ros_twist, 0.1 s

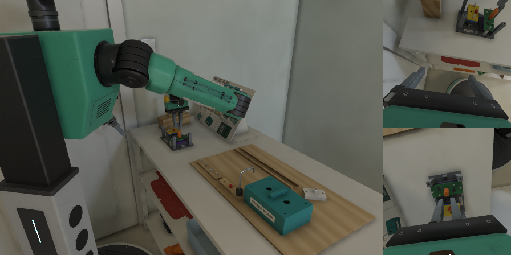R 511 -252 114, 1 0 -100, -62 78 0, 17. L 450 36 96, 33 -41 -85, -78 -62 0, 110. Base. Camera -644 -571 610, 90 19 -40, 20 -98 -3

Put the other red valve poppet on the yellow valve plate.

right_twist: {linear: {x: -0.219, y: -0.183, z: -0.027}, angular: {x: 0.02, y: 0.05, z: 0.00}}
right_gripper: {position: 0.017}
left_twist: {linear: {x: -0.001, y: -0.005, z: 0.001}, angular: {x: 0.00, y: 0.00, z: 0.00}}
left_gripper: {position: 0.110}
cmd_vel: {linear: {x: 0.000, y: 0.000}, angular: {z: 0.00}}
